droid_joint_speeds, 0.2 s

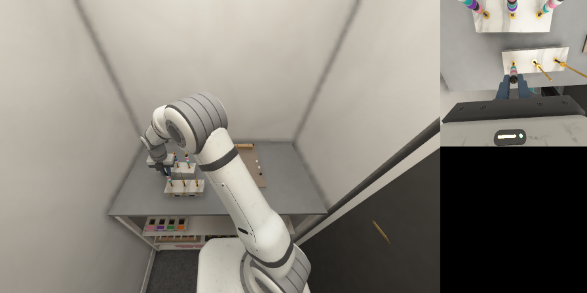R joints -46 35 97 0 48 46, 453 402 1014, 0 0 -100, 0 -100 0, 15. Torso joints 581. Base. Camera 6 148 1617, 72 -2 -69, -3 -100 0

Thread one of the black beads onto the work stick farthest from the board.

[0.00, 0.00, 0.00, 0.00, 0.00, 0.00, 0.72, 0.000, 0.000, 0.000, 0.00]
